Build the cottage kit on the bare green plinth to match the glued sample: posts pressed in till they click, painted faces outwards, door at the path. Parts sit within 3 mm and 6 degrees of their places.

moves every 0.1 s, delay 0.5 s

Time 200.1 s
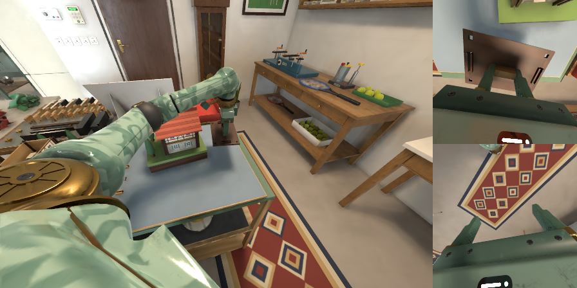C542 R624576181500600500534500594110e583501128 L511595376500600502493498600039e452555341 E539542

L467481476499519501500
L464485478499519501500
L462488480499519501500
L461489481499519501500
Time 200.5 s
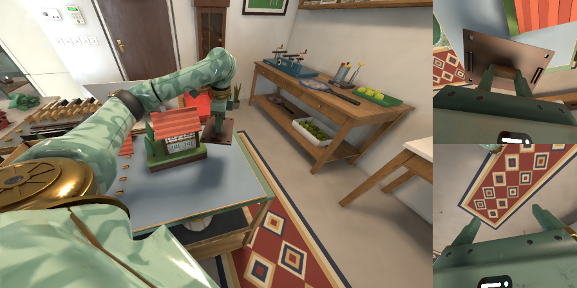C542 R624576181500600500534500594110e583501128 L503580362500600502518498598039e441547341 E539542

L460489482499519501500
L461489482499518501500
L462489482499518501500
L468491485499516501500
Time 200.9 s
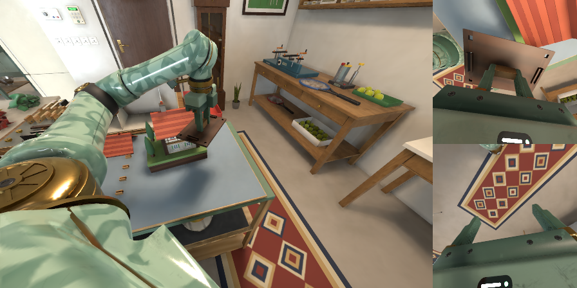C542 R624576181500600500534500594110e583501128 L489572351500600501544499590039e426541336 E539542

L475494488499513501500
L486501493499508501500
L494506497
L500505499500501500500
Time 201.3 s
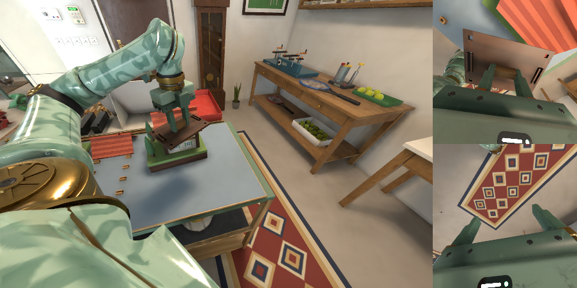C542 R624576181500600500534500594110e583501128 L471567343501600501567499575039e410538326 E539542

hold
hold
hold
hold
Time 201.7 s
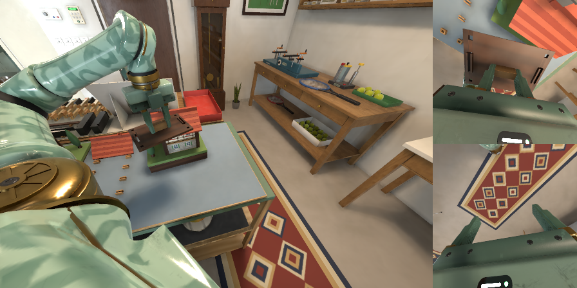C542 R624576181500600500534500594110e583501128 L459565338500600500579499561039e399536316 E539542

L503498500
L503497500
L503497500500500501500
hold
hold
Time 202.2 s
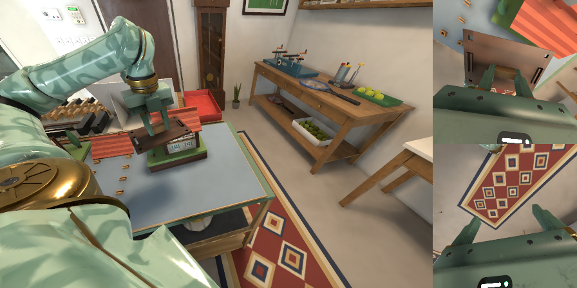C542 R624576181500600500534500594110e583501128 L458567337501600500580499560039e398536314 E539542

hold
B499504506
B496512517
B493519530
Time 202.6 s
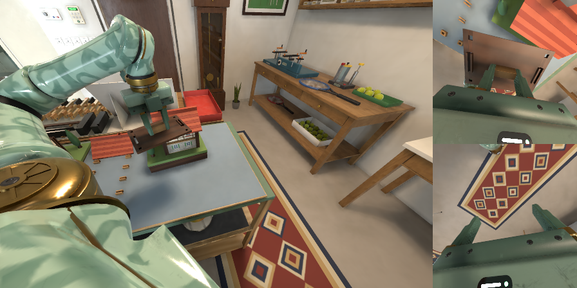C542 R624576181500600500534500594110e583501128 L458566338500600501580499560039e398536314 E539542

B490526541
B488532549
B486537556
B485539560
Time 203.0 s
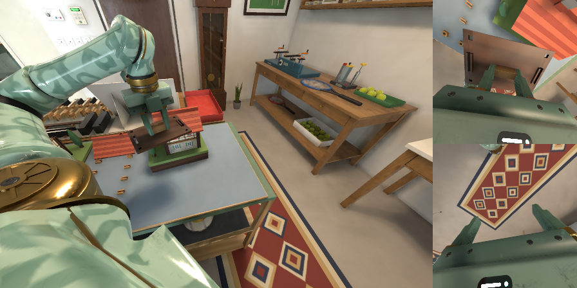C542 R624576181500600500534500594110e582501127 L458566338500600501580500560039e399536315 E539542

B485539561
B486538560
B486536555
L491502503 B488532548
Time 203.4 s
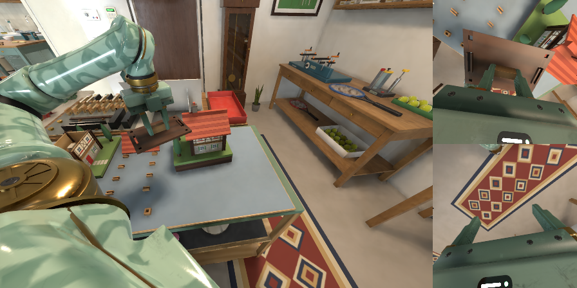C542 R624576181500600500534500594110e583501125 L458566338500600500580500560039e402536316 E539542

L501501499 B490526539
B493519527
L503498498 B497510515
hold
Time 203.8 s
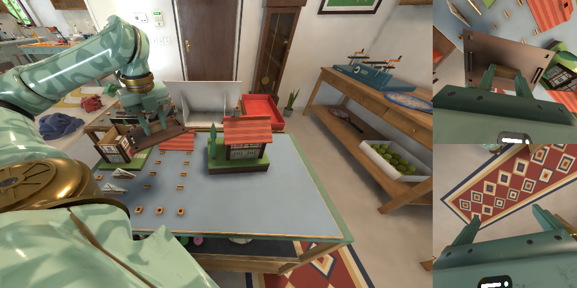C542 R620576182500600500534500594110e575500126 L454565338499600500580500560039e394535314 E539542

hold
hold
hold
hold
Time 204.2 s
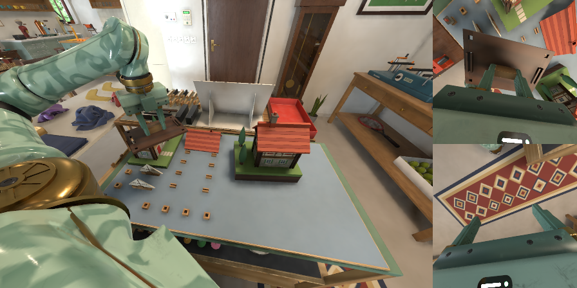C542 R620576182500600500534500594110e576500127 L454566338500600500580500560039e392535312 E539542

hold
hold
hold
hold
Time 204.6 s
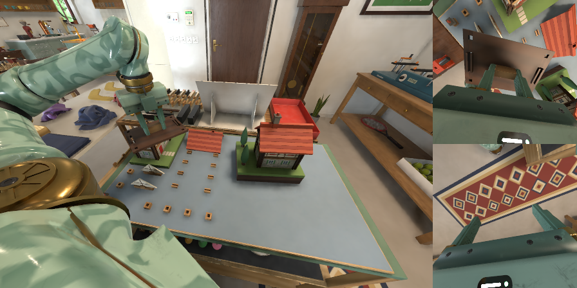C542 R620576182500600500534500594110e576500128 L454566338500600500580500560039e391535312 E539542

hold
L499495501500499500500
L497493503500498500500
L493499510500494500500
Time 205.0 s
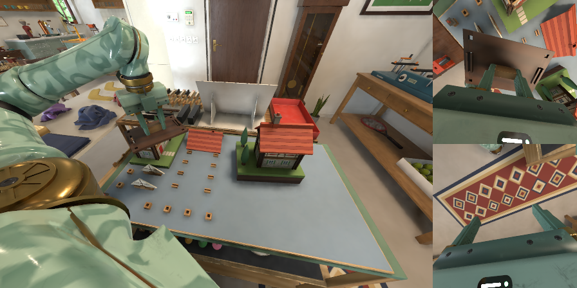C542 R620576182500600500534500594110e576500128 L454566338500600500580500560039e391535312 E539542

L488506517500490500500
L483513524500486500500
L480518529501483500500
L478519531501482500500
L478520532501481500500
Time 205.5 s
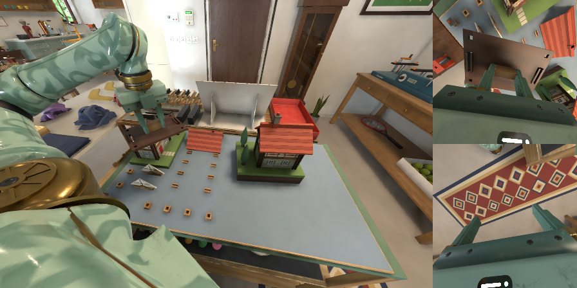C542 R620576182500600500534500594110e576500128 L454565339500600500579500561039e391535312 E539542

L478520533501481500500
L478519532501481500500
L477520532501481500500
L478520531501482500500
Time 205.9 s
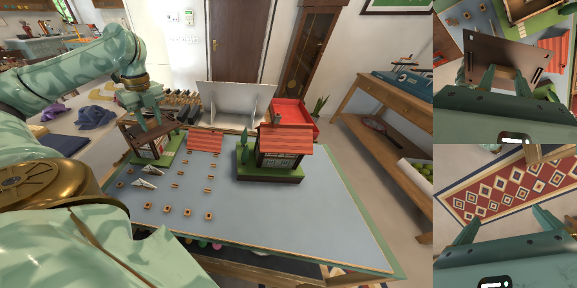C542 R620576182500600500534500594110e576500128 L447570349500600500566500575039e390535310 E539542

L480519529501483500500
L483518525501485501500
L489515516501490501500
L496512507
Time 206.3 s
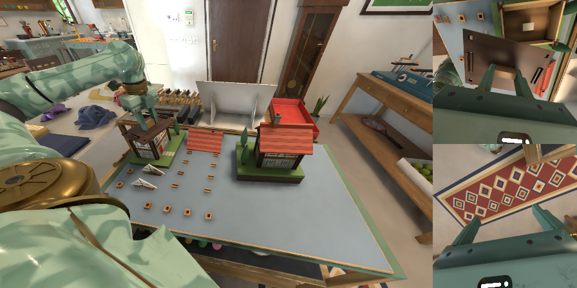C542 R620576182500600500534500594110e576500128 L438579363500600500542500591039e390535310 E539542

L499507502500499500500
hold
hold
hold
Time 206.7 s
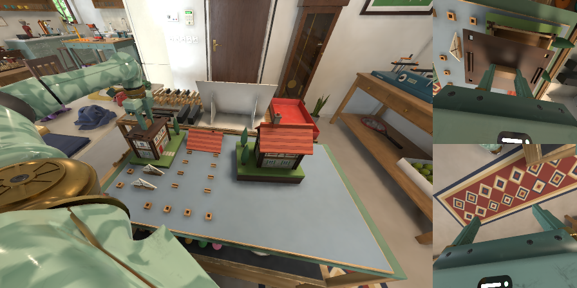C542 R620575182500600500534500594110e576500128 L429587375500600500518500598039e392536313 E539542

hold
hold
L498499499
hold
